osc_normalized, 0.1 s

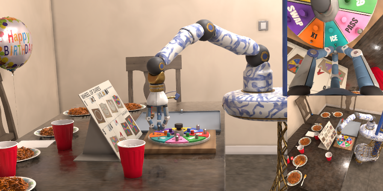R 497 415 857, 0 -1 -100, -1 100 -1, 9, tips 0 -12 146, 10 6 146, -11 6 145. Base. Camera 257 2269 1292, 16 -97 -16, -99 -15 -5

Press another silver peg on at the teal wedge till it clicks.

[0.000, 0.002, -0.007, 0.000, 0.000, 0.000, 0.88, 0.000, 0.000, 0.000, 0.000, 0.000, 0.000, 0.000, 0.000, 0.000, 0.000, 0.000, 0.000]
